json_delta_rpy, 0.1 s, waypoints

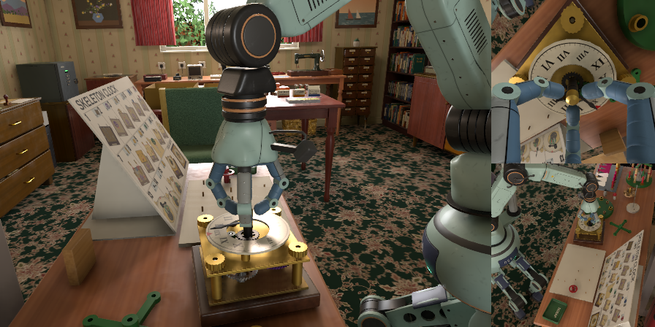R 354 383 115, 0 0 -100, 68 73 0, 25, tips 0 -21 133, 18 10 132, -18 10 132. Base. Camera 200 816 360, 32 -89 -33, -94 -33 -2

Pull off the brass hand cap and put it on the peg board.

{"arm": {"position": {"x": -0.4, "y": 0.1, "z": -0.2}, "rotation": {"roll": -0.2, "pitch": 0.0, "yaw": 0.4}, "grip": 0.11, "thumb": {"thumb_x": 0.0, "thumb_y": 5.8, "thumb_z": 0.0}, "index": {"index_x": -3.9, "index_y": -2.0, "index_z": 0.0}, "middle": {"middle_x": 3.9, "middle_y": -2.0, "middle_z": 0.0}}, "base": {"forward": -0.3, "left": -0.4, "turn_left": 0.0}}
